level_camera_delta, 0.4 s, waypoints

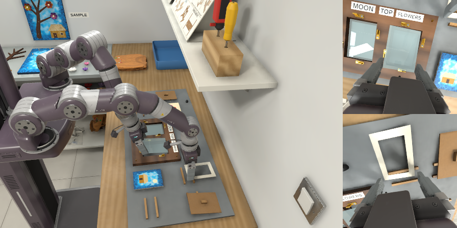R 97 870 715, 2 100 -8, 18 -8 -98, 94. L -101 848 837, 30 95 12, 17 7 -98, 89. Base. Camera 1709, 2 62 78, 100 -3 0

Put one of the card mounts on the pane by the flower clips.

R498514500500500500500 L502512496498500499494 B500500500
